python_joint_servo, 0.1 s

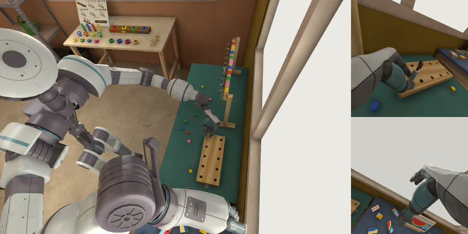R joints 112 49 -66 95 -105 96 -138, 710 -264 745, 0 0 -100, 100 0 0, 119, tips 21 -14 152, 30 130 154, 6 130 155. L joints 23 45 -25 81 104 -46 -9, 643 288 81, -13 -76 -64, -99 16 0, 3, tips 21 -40 154, 24 -73 155, 9 -54 93. Torso joints 561. Base. Camera 717 -313 1253, -24 50 -83, 96 26 -13
right.servo_j([1.950, 0.858, -1.158, 1.656, -1.833, 1.676, -2.415])
right.gripper.move(0.119)
right.move_thumb(0.021, -0.014, 0.152)
right.move_index(0.030, 0.130, 0.154)
right.move_middle(0.006, 0.130, 0.155)
left.servo_j([0.409, 0.793, -0.443, 1.411, 1.818, -0.804, -0.163])
left.gripper.move(0.003)
left.move_thumb(0.021, -0.040, 0.154)
left.move_index(0.024, -0.073, 0.155)
left.move_middle(0.009, -0.054, 0.093)
torso.move(0.561)
base.move(0.000, 0.000, 0.000)

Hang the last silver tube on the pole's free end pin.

left.servo_j([0.409, 0.794, -0.442, 1.413, 1.818, -0.803, -0.162])
left.gripper.move(0.000)
left.move_thumb(0.022, -0.050, 0.151)
left.move_index(0.025, -0.064, 0.153)
left.move_middle(0.009, -0.053, 0.089)
